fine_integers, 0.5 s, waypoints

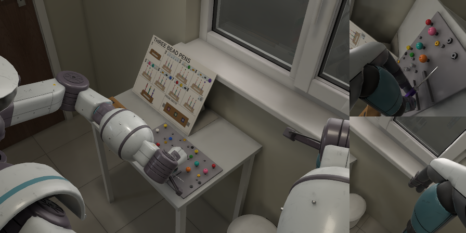R 595 -583 1175, 0 0 -100, 100 0 0, 119, tips 21 -14 152, 30 130 154, 6 130 155. L 638 -63 775, 7 48 -88, -100 -1 -8, 0, tips 21 -41 153, 24 -69 155, 9 -54 80. Base. Camera -16 -640 1823, 57 47 -67, 64 -77 0
59464,-58309,117463,-22215,-22203,-17,11900,2126,-1355,15192,2995,12956,15362,573,13024,15452,63826,-6279,77531,-19384,18875,4136,31,2149,-4105,15319,2439,-6941,15508,874,-5412,8016,0,0,0

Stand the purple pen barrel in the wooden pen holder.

59451,-58225,117518,-22222,-22204,4,11900,2124,-1353,15192,2996,12954,15362,572,13023,15453,65945,371,80264,-21038,21193,1689,0,2234,-4815,15110,2560,-6284,15262,873,-5505,7877,-8,-3,0
